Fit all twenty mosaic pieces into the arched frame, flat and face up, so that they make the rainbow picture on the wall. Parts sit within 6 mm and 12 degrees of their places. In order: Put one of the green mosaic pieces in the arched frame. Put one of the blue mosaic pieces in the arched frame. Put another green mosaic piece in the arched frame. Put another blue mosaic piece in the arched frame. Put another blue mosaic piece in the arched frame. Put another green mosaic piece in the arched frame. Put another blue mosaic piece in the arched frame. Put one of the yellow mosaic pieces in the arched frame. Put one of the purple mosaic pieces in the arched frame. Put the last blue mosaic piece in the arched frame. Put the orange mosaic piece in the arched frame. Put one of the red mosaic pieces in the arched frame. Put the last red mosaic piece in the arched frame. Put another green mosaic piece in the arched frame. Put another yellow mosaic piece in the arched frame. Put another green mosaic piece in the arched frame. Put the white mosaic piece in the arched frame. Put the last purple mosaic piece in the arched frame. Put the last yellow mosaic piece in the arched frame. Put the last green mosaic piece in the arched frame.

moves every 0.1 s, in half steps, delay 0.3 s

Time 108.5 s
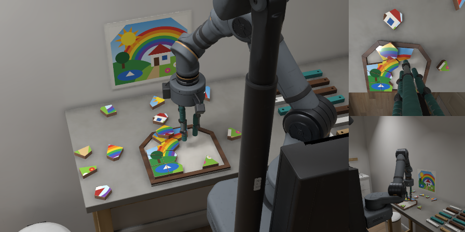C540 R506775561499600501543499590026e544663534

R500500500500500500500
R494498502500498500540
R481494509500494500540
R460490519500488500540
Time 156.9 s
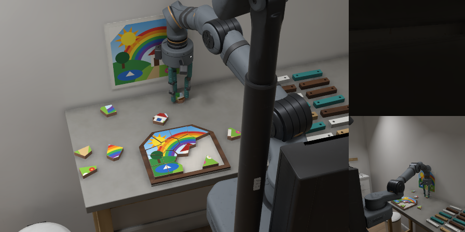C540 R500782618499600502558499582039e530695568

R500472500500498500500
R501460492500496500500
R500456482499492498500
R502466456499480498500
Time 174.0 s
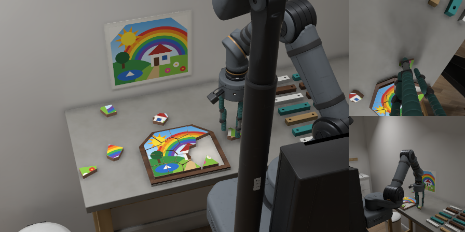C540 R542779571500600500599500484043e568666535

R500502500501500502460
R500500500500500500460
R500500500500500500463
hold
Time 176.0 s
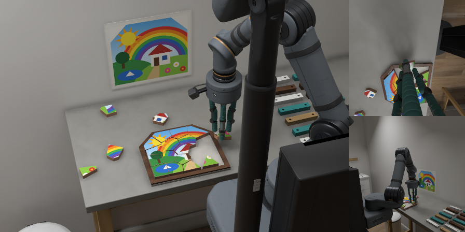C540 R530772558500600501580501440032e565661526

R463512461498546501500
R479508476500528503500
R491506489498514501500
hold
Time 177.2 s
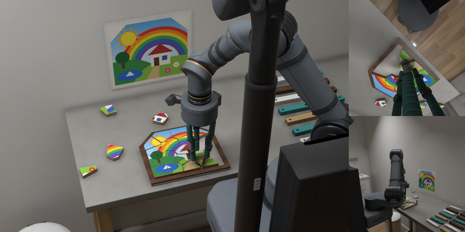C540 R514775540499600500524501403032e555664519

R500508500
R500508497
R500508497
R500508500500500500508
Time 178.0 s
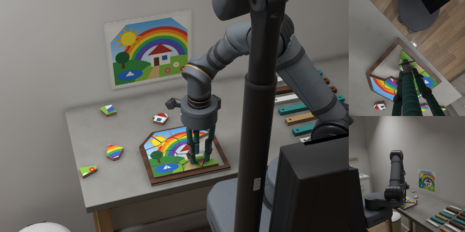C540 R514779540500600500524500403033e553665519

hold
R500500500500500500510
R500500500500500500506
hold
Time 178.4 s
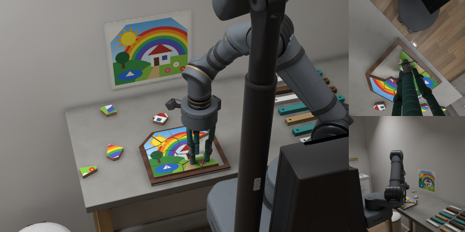C540 R514779540499600500524500403033e553665519

hold
R500494500
R500482500
R495470507500496500516
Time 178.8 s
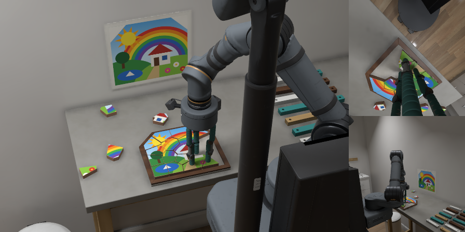C540 R514779540499600500524500403039e553665519

R489464518500492500500
R477468541500484500500
R463480567500472500500
R450494589500462500500
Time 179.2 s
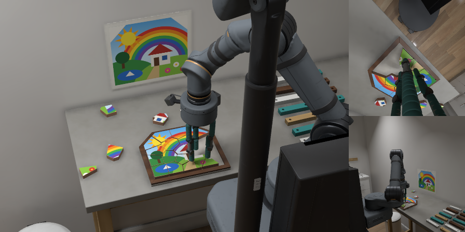C540 R513775541499600500525501403040e554664519

R440500605502456499500
R435504615502452499500
R434508616501452502500
R438516612501454502500
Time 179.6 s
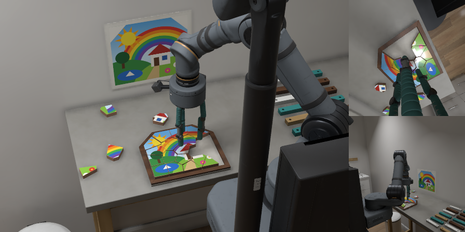C540 R504770557499600500547500411055e550666527

R444524600503458500500
R456528578503466500500e454556548
R471524552504478502500
R485516529504488502500
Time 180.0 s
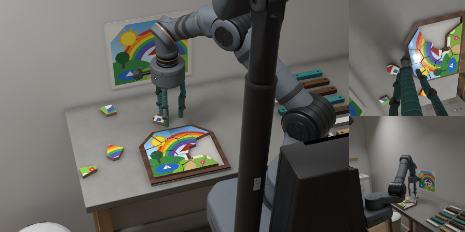C540 R491773581500600499574499433055e535676544

hold
hold
hold
R501500502
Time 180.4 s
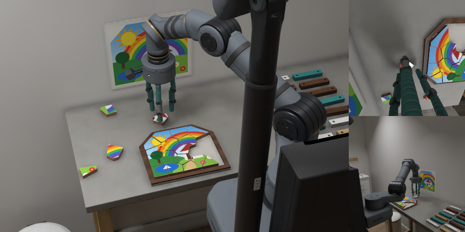C540 R486777591500600500583500444055e527685552

R501504502
R500514500
R499518498
R500518500
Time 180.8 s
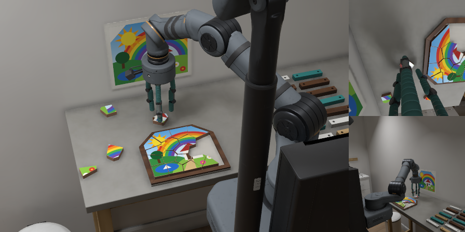C540 R486777591500600501583501444055e527685552

R500514500
R500508500
R500504500498500501460
R500502500498500501460
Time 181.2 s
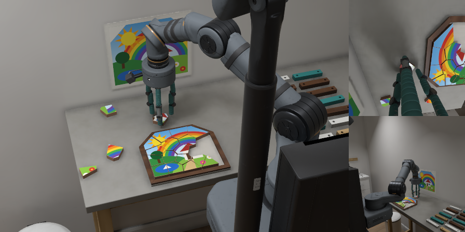C540 R486780590500600501583500444055e527687552

R500500500500502500460
R500500500500502500460
R499500498500500500460
R500500500500500500490
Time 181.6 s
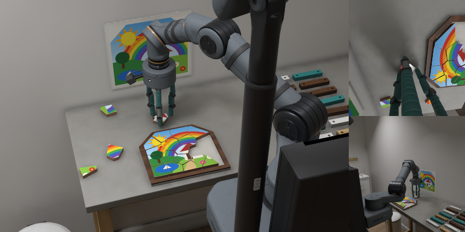C540 R486782591499600500583501444052e527688552

R500500500500500500490
R500500500500500500490
R500494500
R500480500
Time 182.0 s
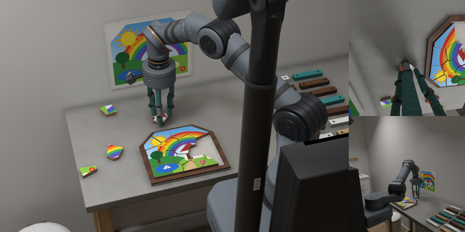C540 R486782591499600500583501444043e527687552

R503466497500498500500
R506454492500496500500
R516460476500490500500
R530474455500480500500
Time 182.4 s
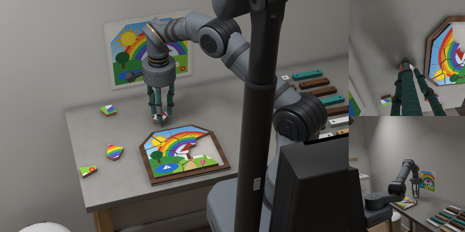C540 R486779590499600500583501444043e527686552

R546488434500470500500
R558496415499462498500
R565500404499458498500
R566504402499458498500
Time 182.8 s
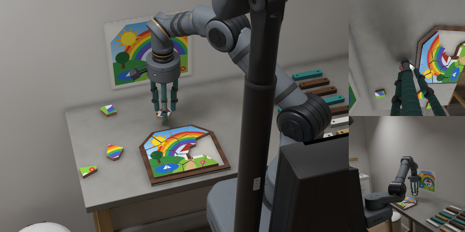C540 R490772584499600501589502454043e532679547

R563508408499460498500
R557512416496462498500e544476451
R544514435496470498500e531490465
R528512457497482500500
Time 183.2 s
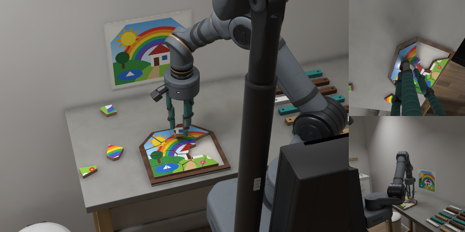C540 R502772566499600502598502479043e545669534

R514508477499490498500
R506504492
hold
hold
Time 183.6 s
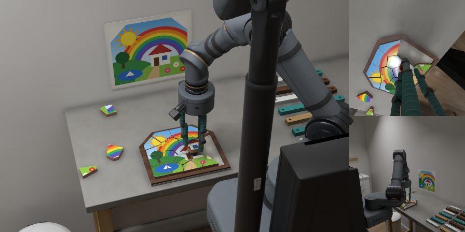C540 R512775551499600501600501502043e552665525

hold
R500500500500502500500
R500504500500506500500
R500506500500506500500
R500508500
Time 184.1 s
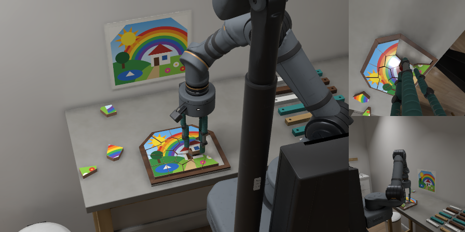C540 R512775550500600501600500503043e552665525

R500508500
R500508500
R500510500
R500510500
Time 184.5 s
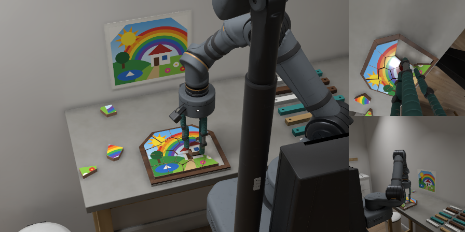C540 R512776550500600501600500500043e552665525

R500508500500500500508
R499502498
R499500498
hold
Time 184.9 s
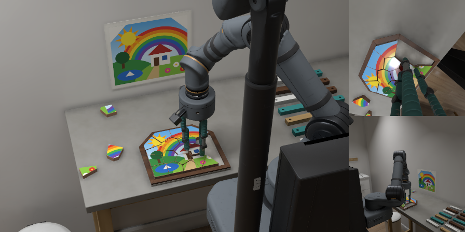C540 R513778551500600501600500500043e551666526

hold
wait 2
R500500500500500500510
R500500500500500500506
hold
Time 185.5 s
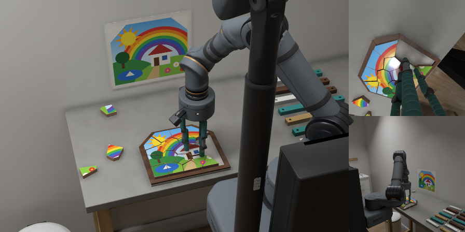C540 R512779550500600501600500500043e551667526

hold
R500494500
R500482500
R493468504501500502460
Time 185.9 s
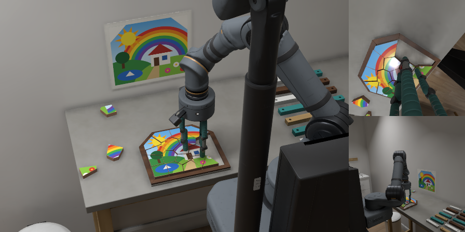C540 R512779550500600501600500500049e551667526

R484458512501500502460
R467464526503502503461
R446480542504502505500
R427492556505502506500
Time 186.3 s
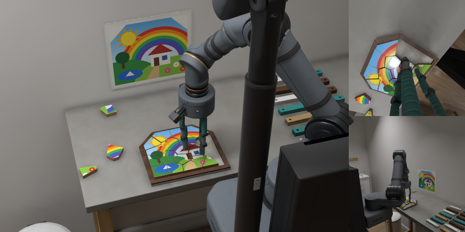C540 R512775551499600501600501500046e552665525

R413500565508502506500
R406502572509502508500
R404502573511502509500
R404500573511502509500
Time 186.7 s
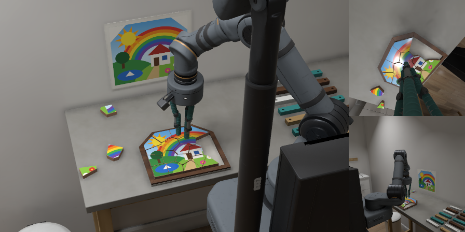C540 R501770559496600503600504499013e547666529

R404500573509502511500
R403500574509502511500
R403500574511502509500
R403502574512502511500
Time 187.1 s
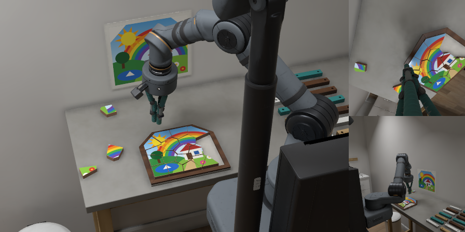C540 R483770572492599509600509498004e534674537

R401506575512502511500
R409514572511502509500
R416526562511500509500
R434528549509500508500
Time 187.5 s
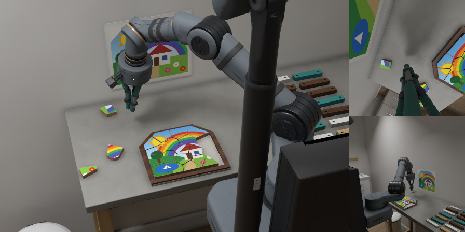C540 R460770590485598515599516497004e518684545

R458524534505502506500
R477516520504502505500
R489508509
hold
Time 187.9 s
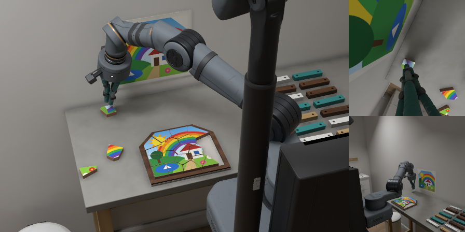C540 R444774602481596520598520497004e504697551

hold
hold
R500510500
R500518500
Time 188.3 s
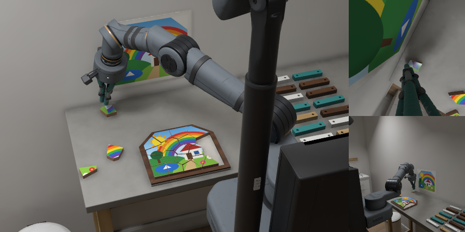C540 R440776605479595523597523496004e501700551

R500520500500498500500
R500514500
R500510500e506514500
R502506499e506512500
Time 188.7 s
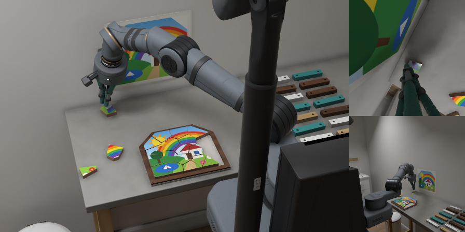C540 R440778605479595523597523496004e501701551

R507504496e511500498
R516502491e520486496
R531502484
R543502476
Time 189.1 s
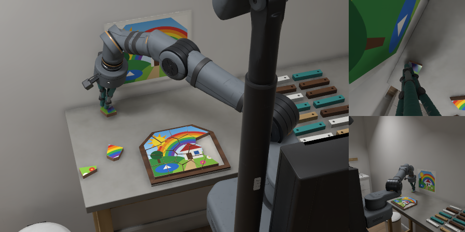C540 R440781605478595523597523497004e502703552

R547502472
R544502472
R534502478
R522500486
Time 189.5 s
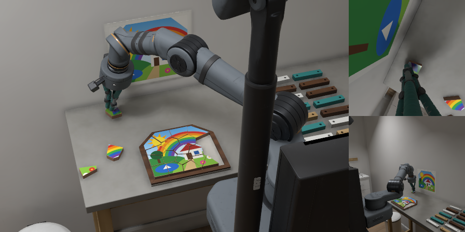C540 R445781602478595523597523497004e509699550

R510494494
R502486499499502498540
R499476498495506497540
R499472496489510494540
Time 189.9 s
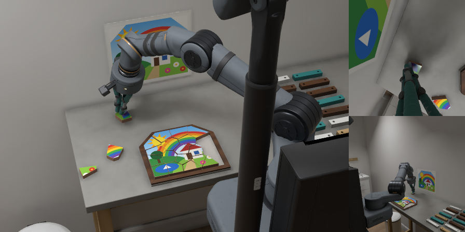C540 R453781597478595523597523497004e516694548

R500482494481516487540
R502494493477522483540
R501506492476522481534
R502510490480520483500
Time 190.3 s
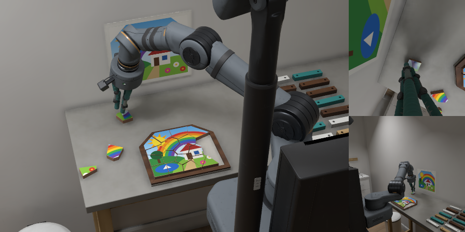C540 R454776596481596520598521492016e514692548

R502508493485516486500
R502506496492512491500
hold
hold
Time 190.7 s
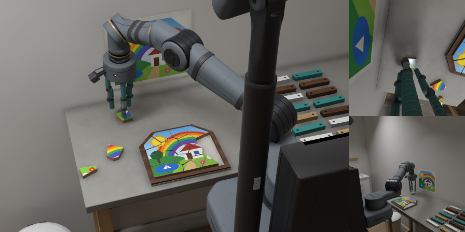C540 R454776594495600504597506475051e502697552

R501500502500500500500
hold
hold
R501508502
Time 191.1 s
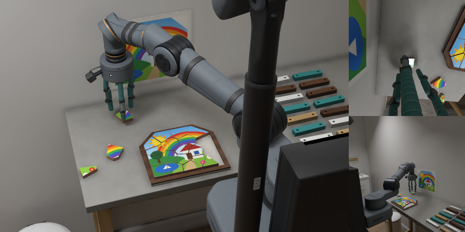C540 R454777593499600501595501470059e498701553

R503516503
R501520502
R500516500
R499510498
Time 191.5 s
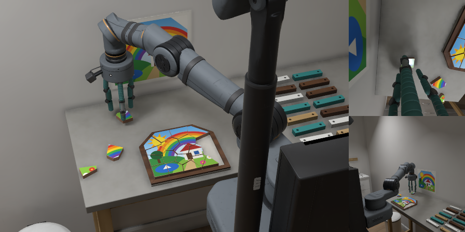C540 R454778594499600501595501470058e498701553

R500506500500500500460
R500504500500500500460
R500500500500500500460
R500500500500500500460
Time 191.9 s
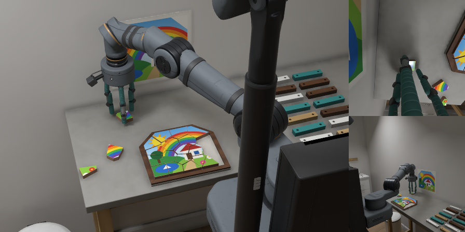C540 R455781594499600501595501470058e498703553

R500500500500500500490
R500500500500500500490
R500500500500500500490
hold
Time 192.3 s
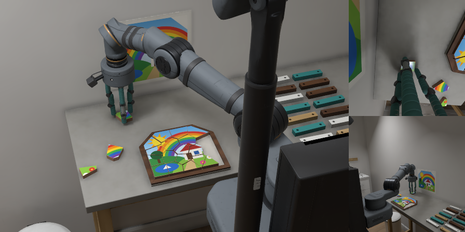C540 R455782594499600500595501470048e498703553

R500496500
R500486500
R500472500
R506460495500496500500
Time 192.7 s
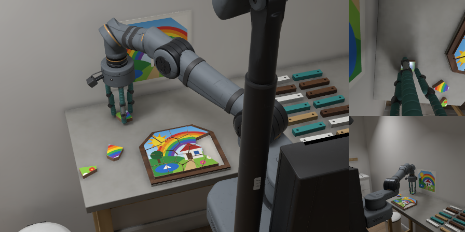C540 R455782594499600500595501470047e498703553

R516456488500490500500
R540466476500478500500
R562482462499466498500
R586492446499452498500
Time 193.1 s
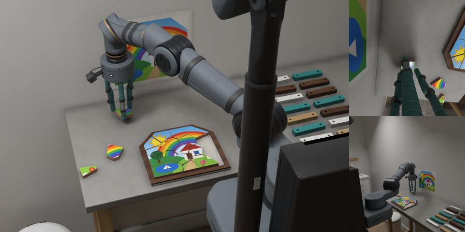C540 R455778594499600501595501470047e499700553

R602496435497442500500e601428467
R610500425497438500500e605436459
R613500426497436497500e597442456
R610500428497436497500
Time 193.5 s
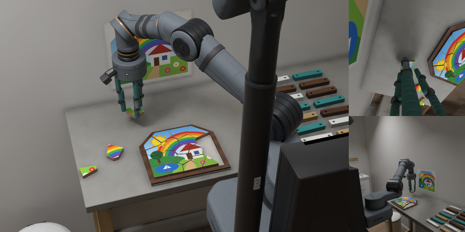C540 R467772586499600502600501495047e512685549

R608500429497436497500
R610504428497436497500
R608506429497438497500
R598510436497442497500
